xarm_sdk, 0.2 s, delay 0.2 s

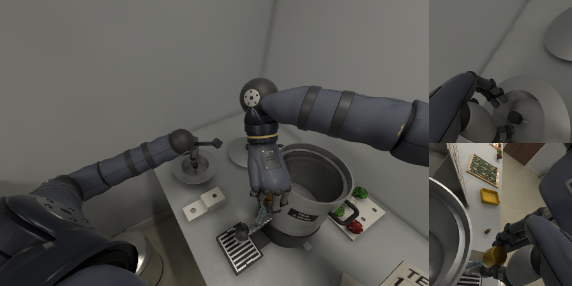R 372 47 286, 0 0 -100, -75 -67 0, 20, tips 10 29 124, 24 65 125, 6 64 124, -10 43 56, -22 42 51. L 500 351 106, 0 0 -100, -86 -51 0, 33, tips 15 -23 125, 24 -71 126, 6 -71 125, -10 -40 66, -21 -39 59. Base. Camera 120 41 683, 61 35 -71, 50 -87 0
right.set_servo_cartesian([372.4, 46.5, 285.5, 179.9, 0.0, -48.3])
right.set_gripper_position(180)
right.move_thumb(10.1, 29.1, 123.8)
right.move_index(24.1, 65.3, 125.2)
right.move_middle(5.9, 63.7, 124.4)
right.move_ring(-9.9, 43.1, 55.6)
right.move_little(-21.6, 41.5, 50.5)
left.set_servo_cartesian([500.3, 351.4, 106.2, -180.0, 0.1, -59.3])
left.set_gripper_position(293)
left.move_thumb(15.2, -22.8, 124.6)
left.move_index(23.9, -70.8, 125.7)
left.move_middle(5.8, -71.0, 125.0)
left.move_ring(-9.8, -40.3, 66.2)
left.move_little(-21.5, -38.7, 59.3)
base.move(0.0, 0.0, 0.0)

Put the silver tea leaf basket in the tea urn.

right.set_servo_cartesian([373.5, 44.7, 285.6, 179.9, -0.1, -59.6])
right.set_gripper_position(36)
right.move_thumb(23.7, 51.6, 116.8)
right.move_index(22.1, 53.3, 121.2)
right.move_middle(5.9, 55.7, 121.8)
right.move_ring(-10.0, 43.4, 55.5)
right.move_little(-20.9, 40.7, 51.2)
left.set_servo_cartesian([500.6, 351.1, 106.2, -180.0, 0.1, -59.3])
left.move_thumb(15.4, -22.8, 124.6)
left.move_index(23.9, -71.5, 125.7)
left.move_middle(5.7, -71.1, 125.0)
left.move_ring(-9.8, -40.3, 66.3)
left.move_little(-21.2, -38.9, 58.5)
